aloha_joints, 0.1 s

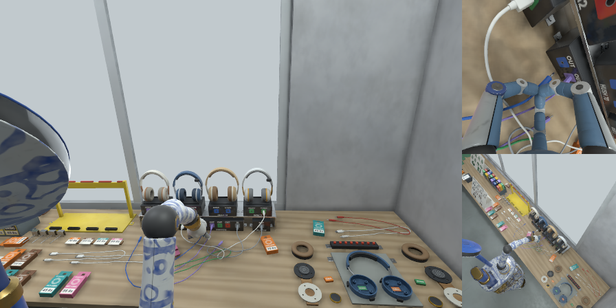R joints 0 22 2 105 -13 16 76, 653 0 36, 60 -4 -80, 35 -88 31, 2, tips 0 -9 133, 6 4 130, -8 6 133. Torso joints 326. Base. Camera -312 -239 784, 94 8 -33, 7 -100 -4
[0.003, 0.390, 0.030, 1.833, -0.232, 0.277, 1.324, 0.01, 0.000, -0.009, 0.133, 0.006, 0.004, 0.130, -0.008, 0.006, 0.133, 0.326, 0.000, 0.000, 0.000]

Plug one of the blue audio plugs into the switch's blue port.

[0.005, 0.423, 0.030, 1.791, -0.231, 0.282, 1.318, 0.00, 0.000, -0.006, 0.130, 0.005, 0.003, 0.130, -0.003, 0.002, 0.129, 0.326, 0.000, 0.000, 0.000]
